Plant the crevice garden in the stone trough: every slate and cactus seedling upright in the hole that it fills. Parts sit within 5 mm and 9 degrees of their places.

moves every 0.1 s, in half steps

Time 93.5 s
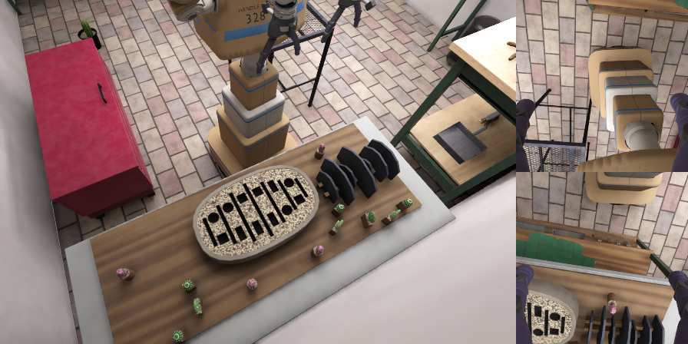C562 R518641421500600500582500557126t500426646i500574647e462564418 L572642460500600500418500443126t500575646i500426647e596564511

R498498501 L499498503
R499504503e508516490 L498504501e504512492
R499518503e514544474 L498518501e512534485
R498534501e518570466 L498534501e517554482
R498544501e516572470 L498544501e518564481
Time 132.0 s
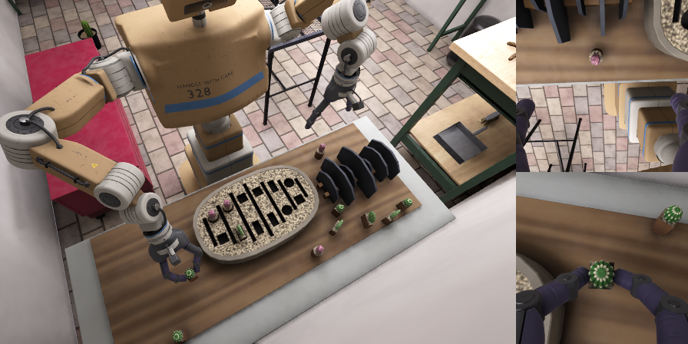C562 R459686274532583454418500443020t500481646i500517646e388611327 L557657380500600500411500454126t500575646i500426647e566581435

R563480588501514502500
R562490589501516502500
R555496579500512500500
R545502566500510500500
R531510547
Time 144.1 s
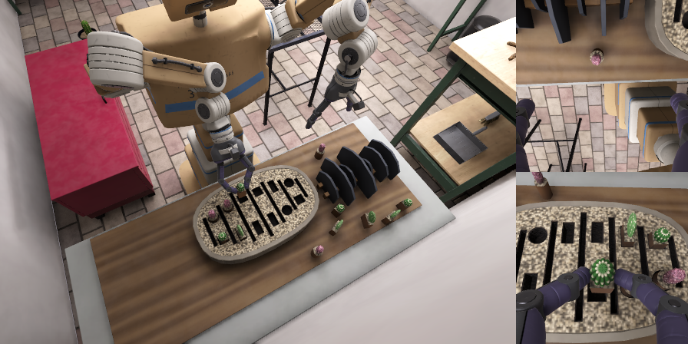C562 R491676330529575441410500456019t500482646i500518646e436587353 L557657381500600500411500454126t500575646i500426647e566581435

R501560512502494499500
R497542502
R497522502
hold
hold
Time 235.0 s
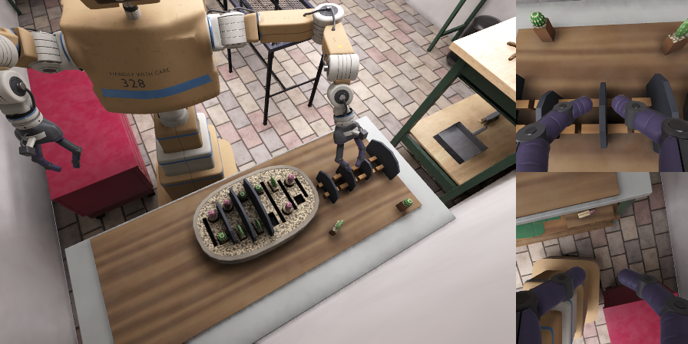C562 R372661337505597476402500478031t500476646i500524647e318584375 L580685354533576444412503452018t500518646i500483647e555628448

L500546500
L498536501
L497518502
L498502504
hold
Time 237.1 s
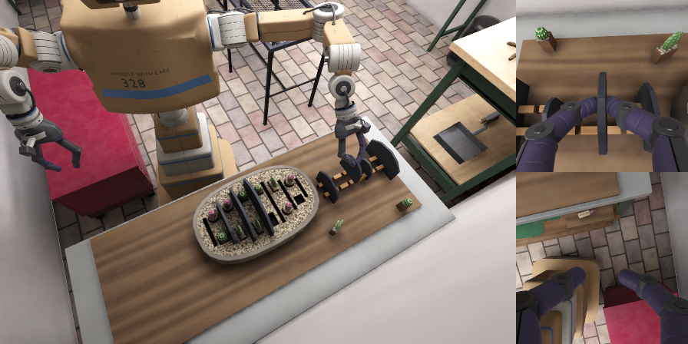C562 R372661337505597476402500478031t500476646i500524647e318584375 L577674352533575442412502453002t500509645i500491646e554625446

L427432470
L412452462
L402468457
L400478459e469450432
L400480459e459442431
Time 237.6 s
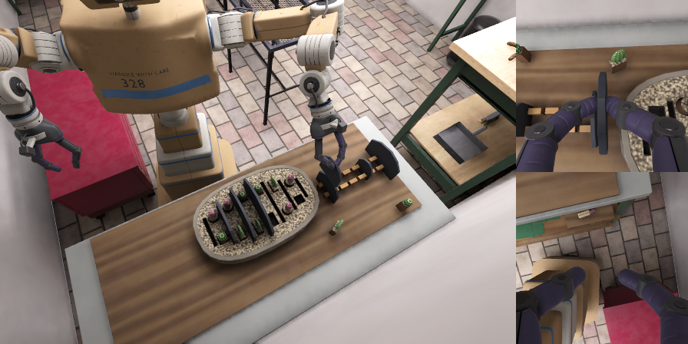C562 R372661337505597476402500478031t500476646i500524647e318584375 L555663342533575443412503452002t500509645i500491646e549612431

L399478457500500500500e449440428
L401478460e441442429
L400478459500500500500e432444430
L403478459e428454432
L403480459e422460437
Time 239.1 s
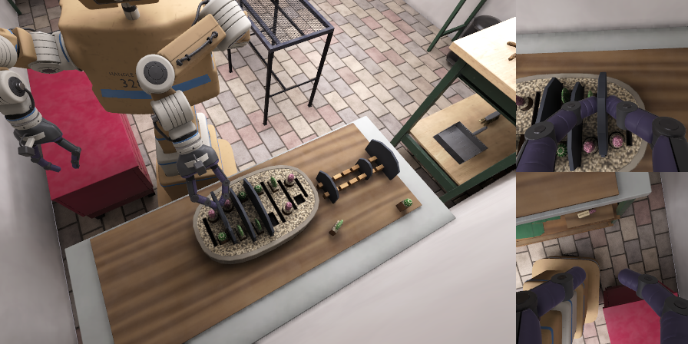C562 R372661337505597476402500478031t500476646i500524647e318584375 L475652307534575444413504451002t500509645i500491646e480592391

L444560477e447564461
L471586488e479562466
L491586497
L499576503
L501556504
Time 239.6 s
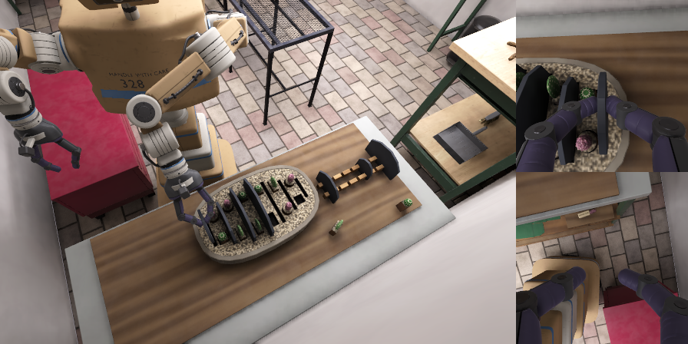C562 R372661337505597476402500478031t500476646i500524647e318584375 L466672302534575443413504451002t500509645i500491646e474606383

L501536504500500500500
L502518503
hold
hold
hold
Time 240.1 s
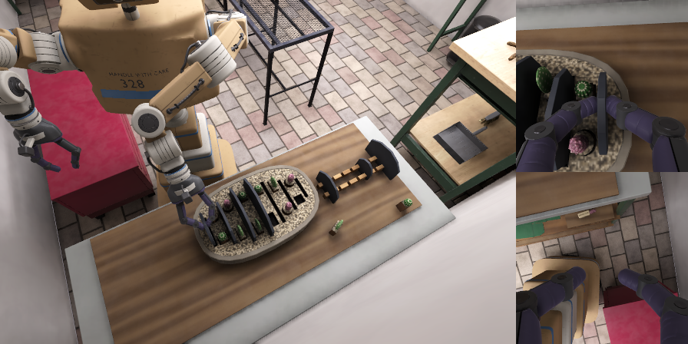C562 R372661337505597476402500478031t500476646i500524647e318584375 L466678302535575444413504451002t500509645i500491646e474609382

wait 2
L503496505
L504498507
L504498507
hold
L502496503
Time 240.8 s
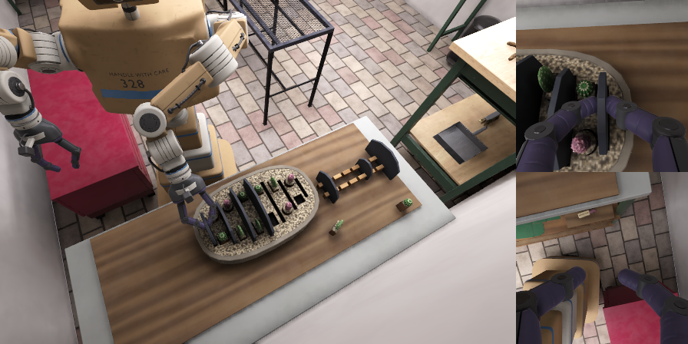C562 R372661337505597476402500478031t500476646i500524647e318584375 L467678303535575444413504451002t500509645i500491646e475609382

hold
L502498503
L502506503
L502516503
L501524504
L501526504
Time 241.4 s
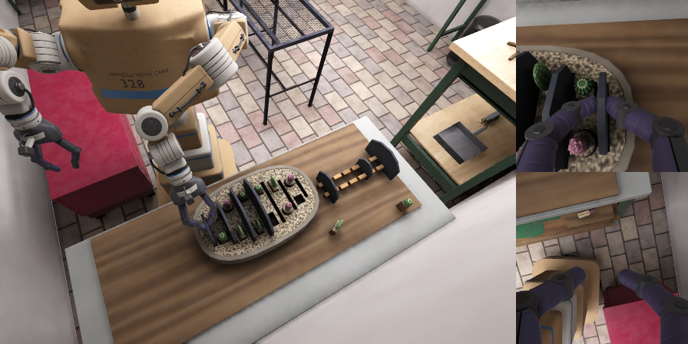C562 R372661337505597476402500478031t500476646i500524647e318584375 L467681303535575444413504451002t500509645i500491646e475611381

L502524503500500500500
L503520505
L501508504
hold
hold
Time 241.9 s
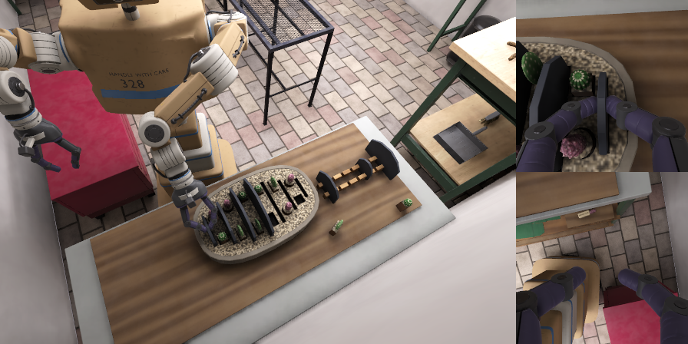C562 R372661337505597476402500478031t500476646i500524647e318584375 L467686303535575444413504451002t500509645i500491646e475614380

Lt500480489i500531481
Lt500490496i500516493
Lt500501500i500500501
L502496503t500502500i500498500
Lt500503499i500497499
L502496503i500498499
Lt500501500
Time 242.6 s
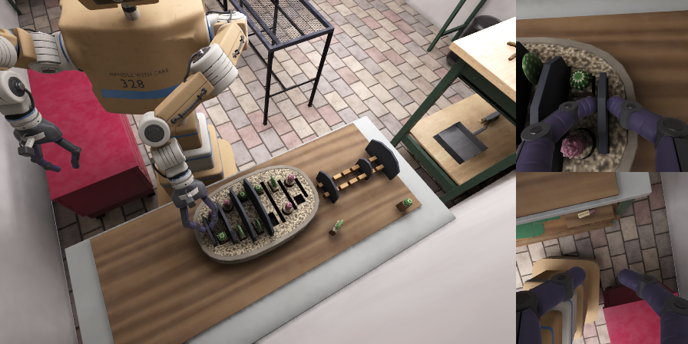C562 R372661337505597476402500478031t500476646i500524647e318584375 L467686303535575444413504451008t500513645i500488646e475614380

Li500498500
Lt500501501
L502482503
L502456503
L502438503t500501500
L502430503
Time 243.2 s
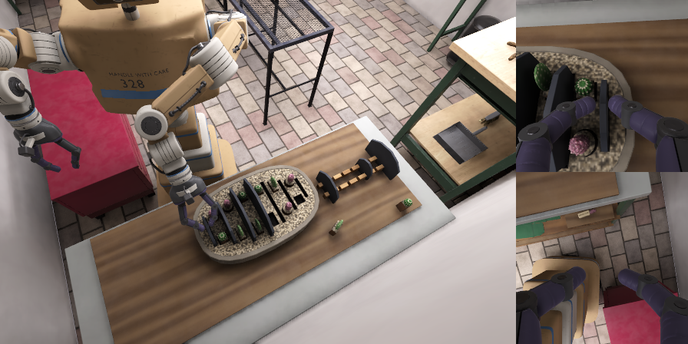C562 R372661337505597476402500478031t500476646i500524647e318584375 L467680303534575444413504451011t500514646i500486646e475609381

L502438503
L501454504
L502472503i500499500
hold
L502494503
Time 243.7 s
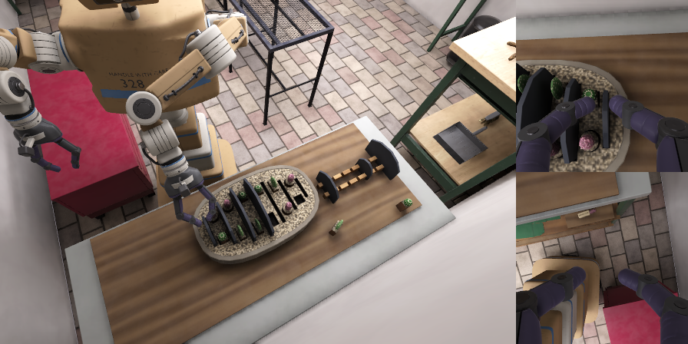C562 R372661337505597476402500478031t500476646i500524647e318584375 L467668303534575444413504451013t500515646i500486646e474604384

hold
hold
hold
Le505520489
Le509530484
Le509530484
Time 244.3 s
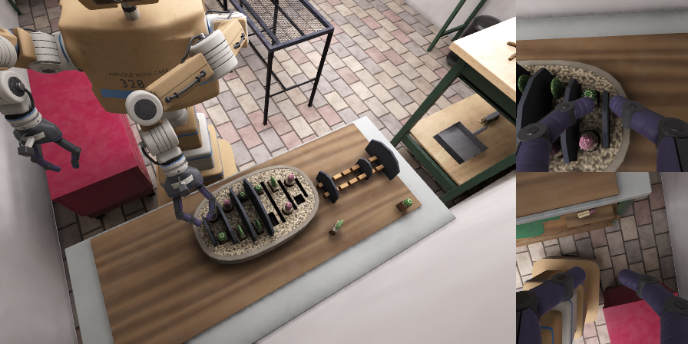C562 R372661337505597476402500478031t500476646i500524647e318584375 L467668303534575444413504451013t500515646i500485646e476607382

Le507526488
hold
hold
L501498504500500500500
hold
hold
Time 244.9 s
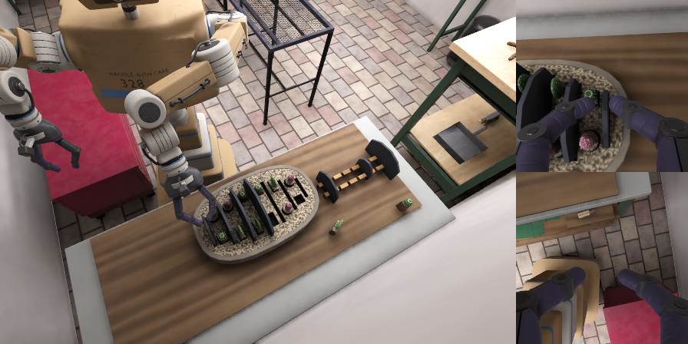C562 R372661337505597476402500478031t500476646i500524647e318584375 L467668303535575444413504451013t500515646i500485646e477610381

B501502501
B505510508
B511522519
B517535530
B522545538
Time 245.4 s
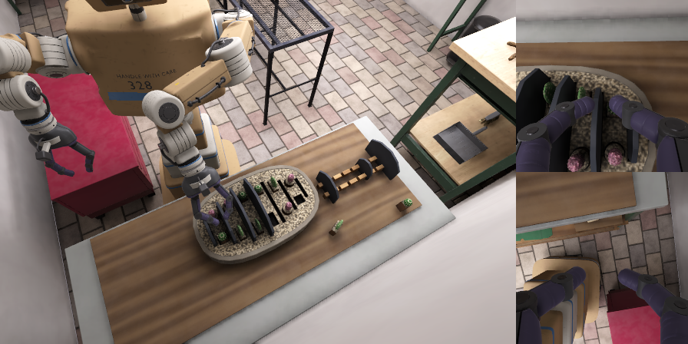C562 R382661334507597476403500474031t500476646i500524647e332584368 L478668303537575445415504448013t500515646i500485646e490610382

B525551543
B525553545
L494494506 B524551543
B522546539
B518537532
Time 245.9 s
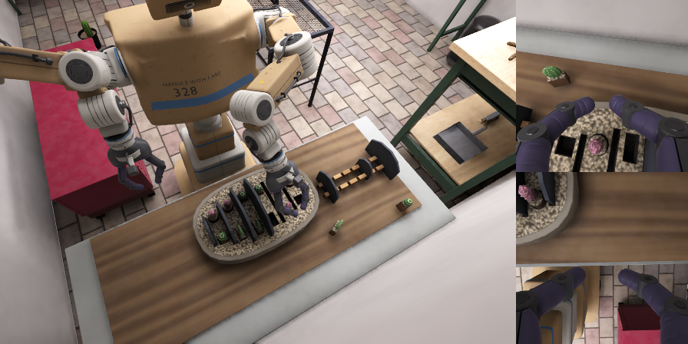C562 R434661325510597477409499458031t500476646i500524647e373584351 L534668311545575452425504434013t500515646i500485646e527610390

B513526523
B506512511
hold
hold
hold
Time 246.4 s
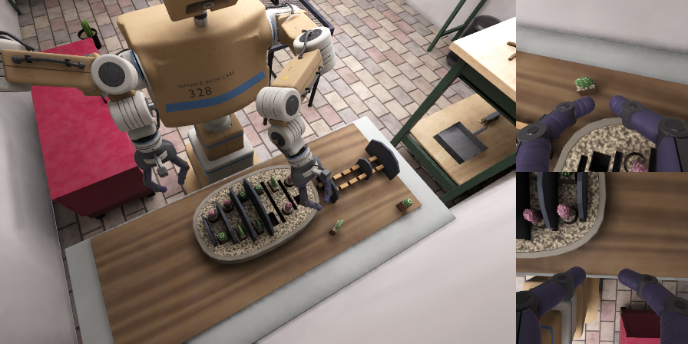C562 R445661324511597478411500454031t500476646i500524647e384584347 L546668315548575454428504431013t500515646i500485646e536610393

hold
hold
hold
hold
hold
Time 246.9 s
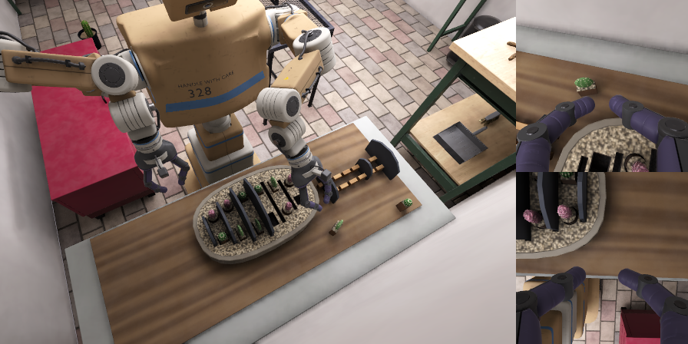C562 R446661324511597478411500454031t500476646i500524647e384584347 L546668314547575454428504431013t500515646i500485646e536610393

hold
L519516499497496499500t500504500i500496500e503508498
L537538494493494497500t500516500i500484500e509514496
L551554490489490495500t500520500i500480500e510526493
L562562488488486493500t500515500
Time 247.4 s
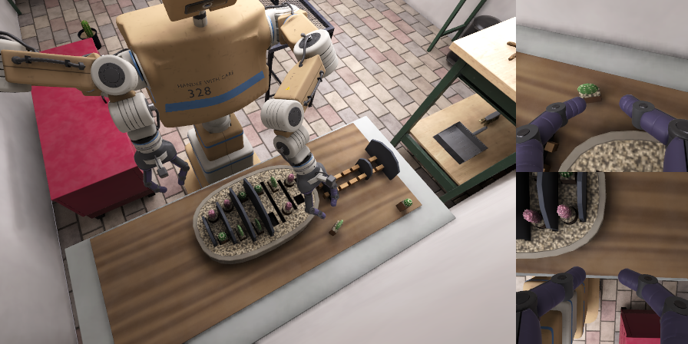C562 R446661324511597478411500454031t500476646i500524647e384584347 L553676313551572454431502428039t500529646i500473646e538613392

L557556488488488493500i500492500
L548548489489490495500
L535536495493494497500
L525524498
L513510501
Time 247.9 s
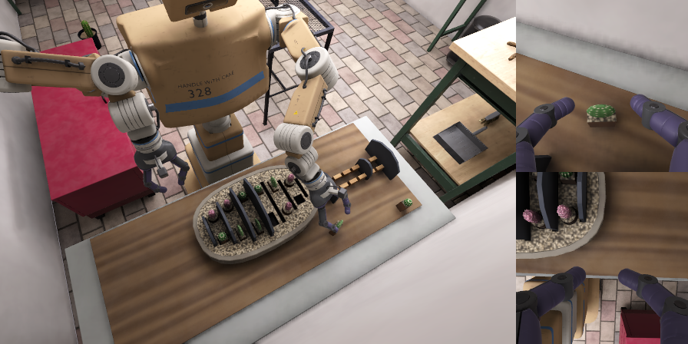C562 R446661324511597478411500454031t500476646i500524647e384584347 L565688309557567453437500422053t500536646i500466646e540622390

hold
hold
hold
L502520503
L502544503499500498500
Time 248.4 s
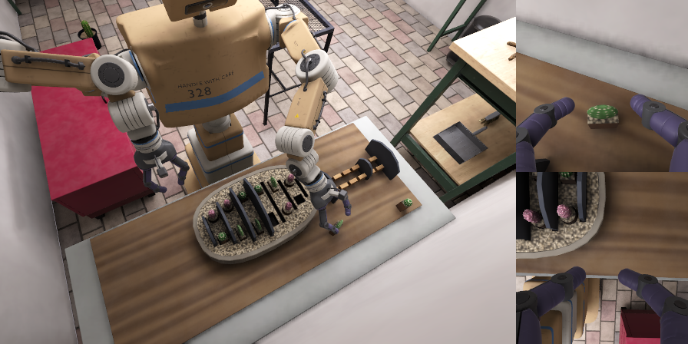C562 R445661324511597478411500454031t500476646i500524647e384584347 L565692309558567453437500422053t500536646i500466646e541624390

L499556503
L501554504
L501540504
L501526504e503530498
L501510504
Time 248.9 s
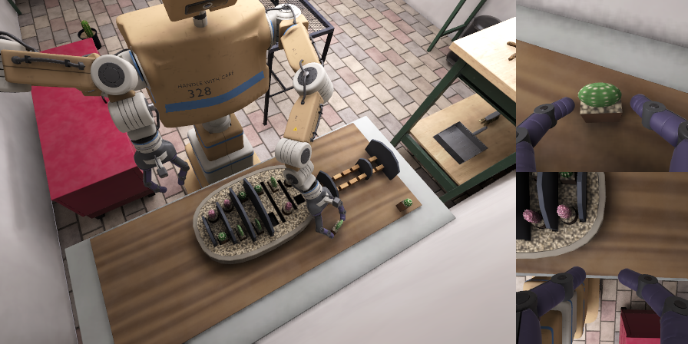C562 R445661324511597478411500454031t500476646i500524647e384584347 L565703309558566453437500422053t500536646i500466646e540633388

hold
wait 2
Lt500495500i500505500
hold
Lt500495500
Lt500495500i500505500
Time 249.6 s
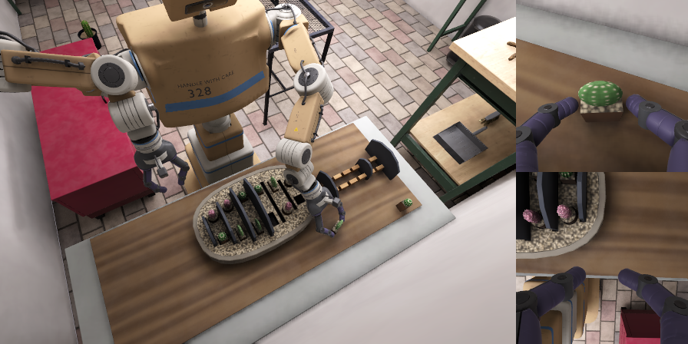C562 R446661324511597478411500454031t500476646i500524647e384584347 L565703309558566453437500422045t500531646i500470646e540633389

Lt500495500i500505500
Lt500495500i500505500
Lt500495500i500505500
Lt500498499i500503499
Lt500497499i500505499
Lt500496499i500507499
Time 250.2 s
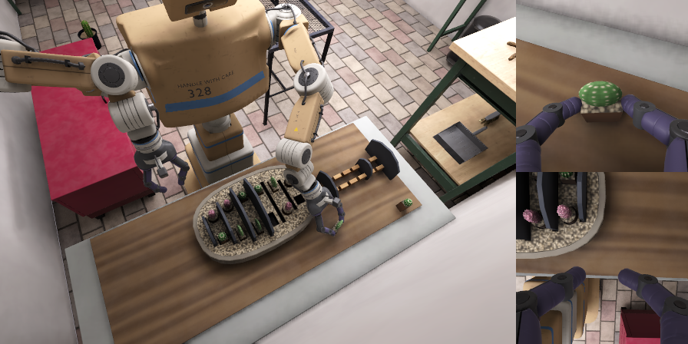C562 R446661324511597478411500454031t500476646i500524647e384584347 L565703309558566453437500422036t500526646i500474647e540633389

L498482504i500506499
L495456503
L480436506500510500500
L456428510500528500500
L443432512500546500500
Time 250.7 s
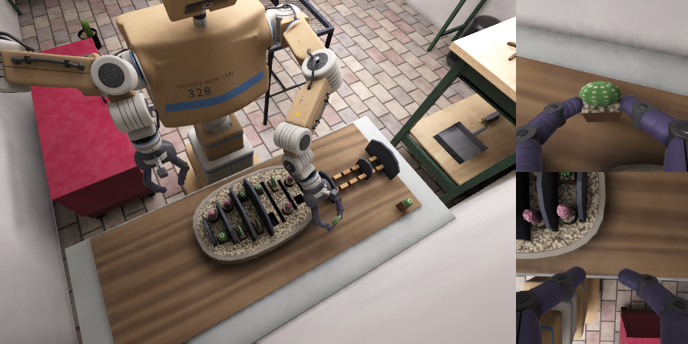C562 R445661324511597478411500454031t500476646i500524647e384584347 L560692309553566447430500429034t500525646i500475647e544624391

L438444512500560500500
L438456512501568502500
L440462511501570502500
L443466509501570502500
L445466508500572500500
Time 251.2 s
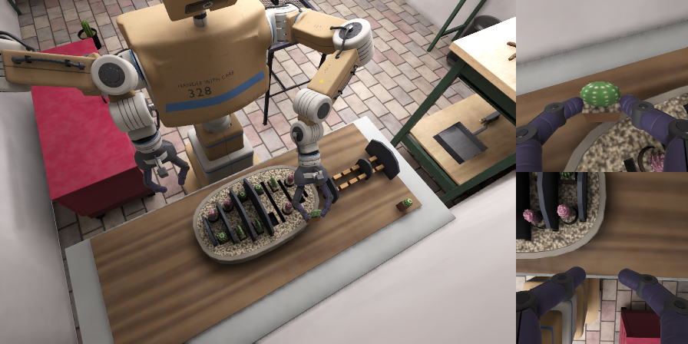C562 R446661324511597478411500454031t500476646i500524647e384584347 L543681311515567427402500480033t500525646i500475647e563611403

L447466507500574500500
L448468506499572503500
L447470504499572503500
L445472503498572501500
L440484504498572501500
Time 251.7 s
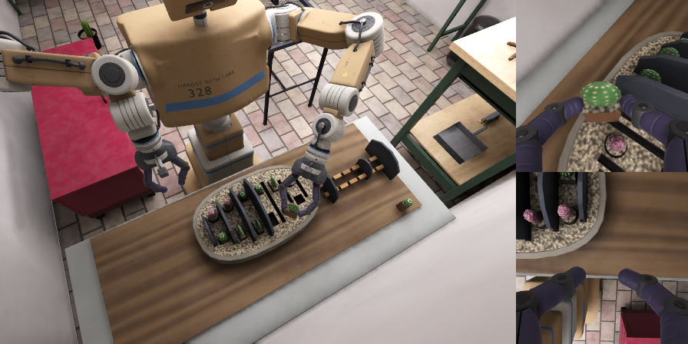C562 R446661324511597478411500454031t500476646i500524647e384584347 L526672312463567435414500550033t500525646i500475647e572611410

L440506504500572500500
L452532501501566502500e459532453
L473554499499560503500e448540448
L489558502498548501500e453548455
L496546505497530499500
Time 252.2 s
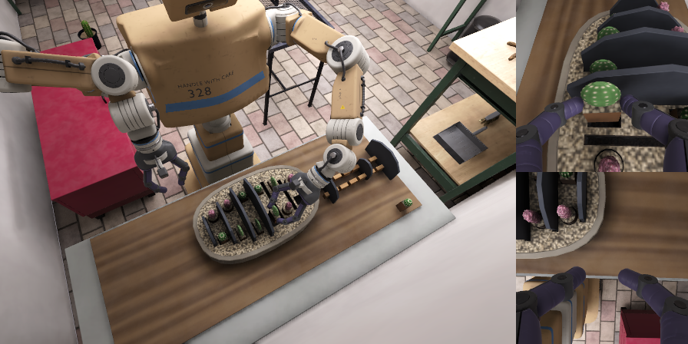C562 R446661323511597478411500454031t500476646i500524647e384584347 L516684313435567464451500587033t500525646i500475647e561620399

L499524506498512501500
L499510506
hold
hold
hold
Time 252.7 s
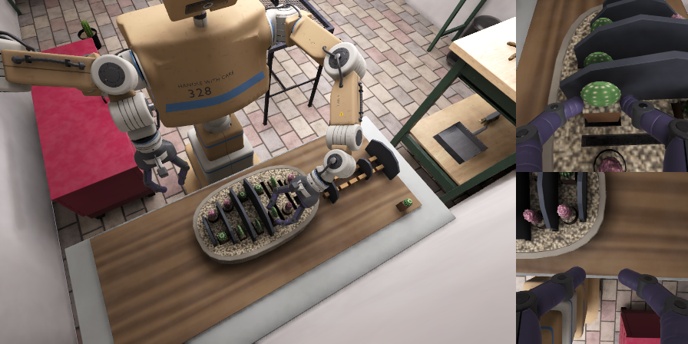C562 R446661324511597478411500454031t500476646i500524647e384584347 L516686313433566466454500589033t500525646i500475647e560623397

L501506502
L501514502502498499500
L502522503
L501526504
L499526503
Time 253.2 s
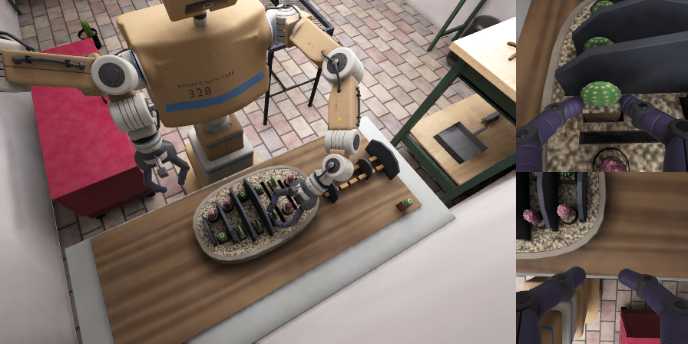C562 R446661324511597478411500454031t500476646i500524647e384584347 L516692313434567466453499588033t500525646i500475647e560626397

L499520503
L501510504
hold
hold
hold
Lt500498500i500503500
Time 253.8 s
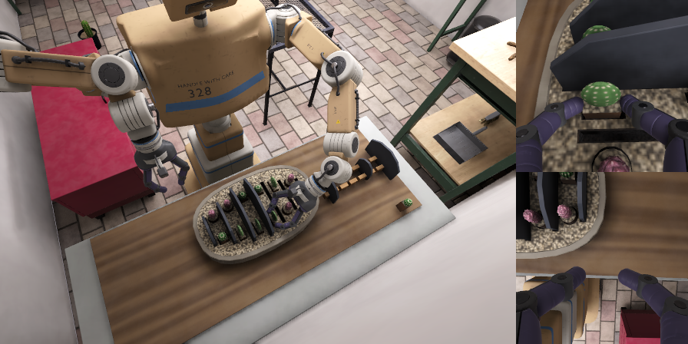C562 R446661324511597478411500454031t500476646i500524647e384584347 L516695313434567465453500588033t500525646i500476647e560628396

L499496503t500501500i500501500
Lt500502500i500498500
Lt500504500i500496500
Lt500505500i500494500
hold
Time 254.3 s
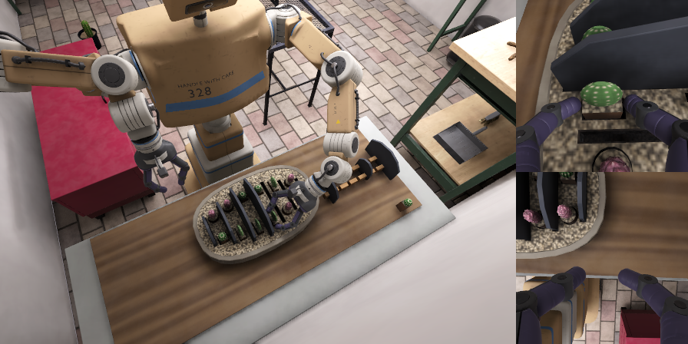C562 R446661324511597478411500454031t500476646i500524647e384584347 L516694313434567466453500588041t500529646i500472647e559628396

hold
Li500499500
L501482504
L501456504
L508428504500496500500
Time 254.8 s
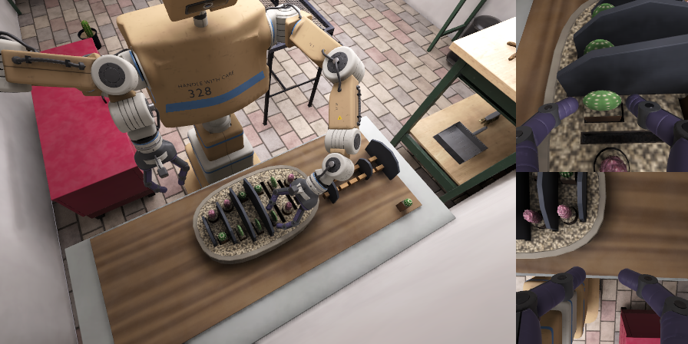C562 R446661324511597478411500454031t500476646i500524647e384584347 L516691313434567465453500588045t500531646i500469647e560626397

L523410509502488499500
L549418513502480496500
L574448518502472496500
L590478519503468498500
L593498520505466497500
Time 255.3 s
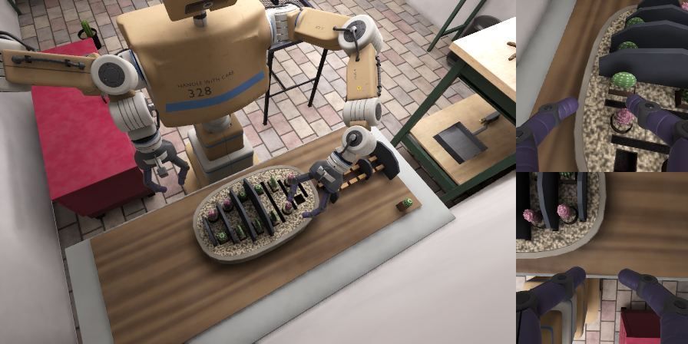C562 R446661324511597478411500454031t500476646i500524647e384584347 L534675316446569453434499575045t500531646i500469647e568611407

L589508518504464495500
L584508518504464495500
L582508518504464495500
L579510517505464497500
L578510515505464497500
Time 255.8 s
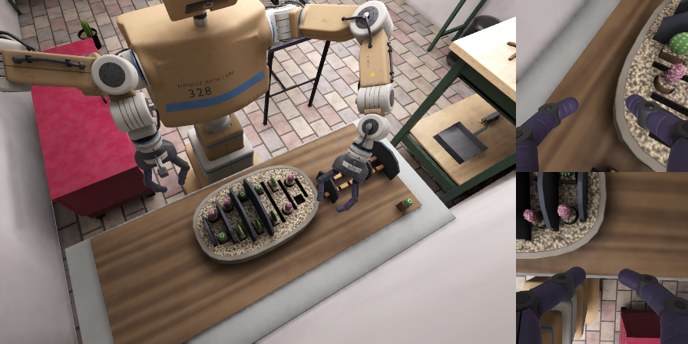C562 R446661324511597478411500454031t500476646i500524647e384584347 L558678319467573440412499548045t500531646i500469647e576608416

L577510514507464496500e516506516
L574508513505466497500e518514512
L575508515506464498500e515512512
L575508515506464498500e511512505
L574508513506464498500e508516502
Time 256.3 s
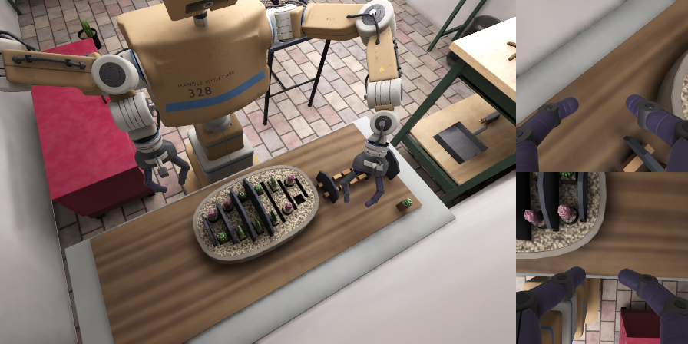C562 R446661324511597478411500454031t500476646i500524647e384584347 L579681322488577437402499517045t500531646i500469647e580609421

L575508515506464498500e506516498
L579508514506464498500
L578508513506466498500e501518490
L584510514506464498500e499522484
L588512516506464498500
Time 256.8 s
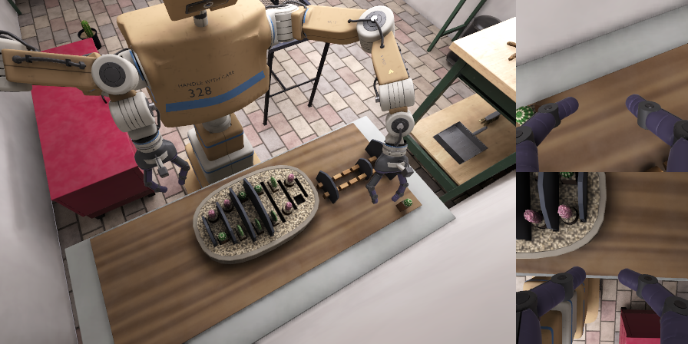C562 R446661324511597478411500454031t500476646i500524647e384584347 L602685325509580441401499484045t500531646i500469647e582614421

L593512517506464501500
L590510516506466501500
L581508513504472499500
L564506510503482498500
L544502509502490499500
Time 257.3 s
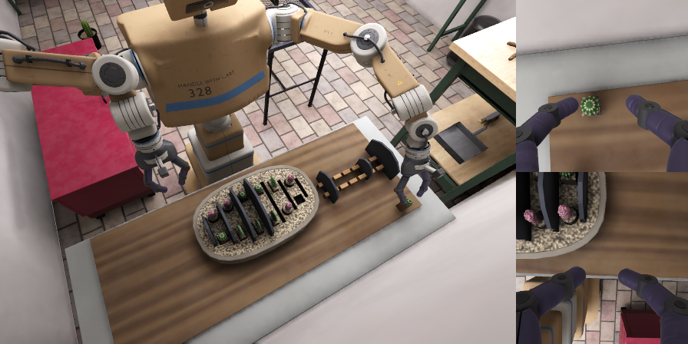C562 R446661324511597478411500454031t500476646i500524647e384584347 L624688329521583449408499461045t500531646i500469647e579620414

L524500508
L508498504499498498500
hold
hold
hold
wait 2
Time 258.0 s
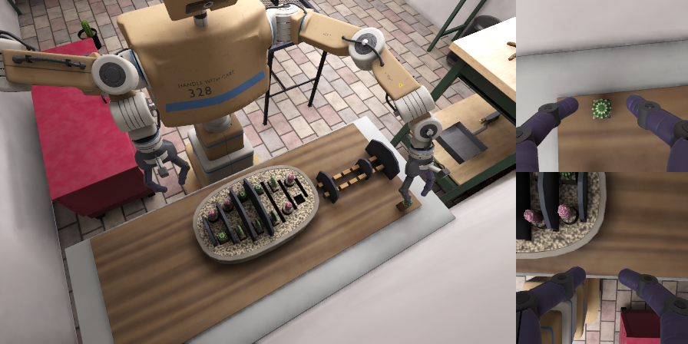C562 R446661324511597478411500454031t500476646i500524647e384584347 L627688329523583449409500459045t500531646i500469647e578622412

L493498504
hold
hold
hold
L499520506t500498499i500503499
L500542507500498500500t500496499i500506499
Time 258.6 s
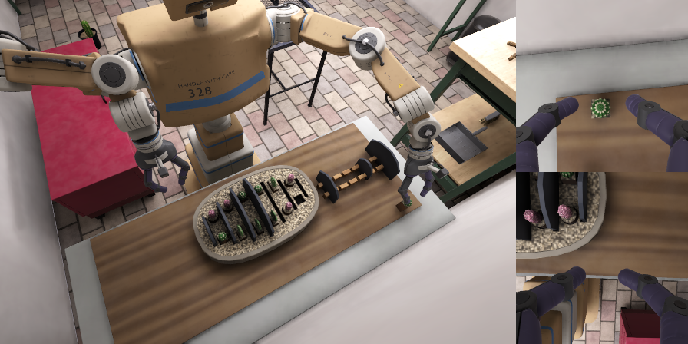C562 R446661324511597478411500454031t500476646i500524647e384584347 L626690329523583449409500459044t500531646i500470647e579623413

L501554504t500499500i500502500
L498554504t500497500i500504500
L496540505t500499500i500502500
L496524505t500497499i500505499
L497508502t500499500i500502500
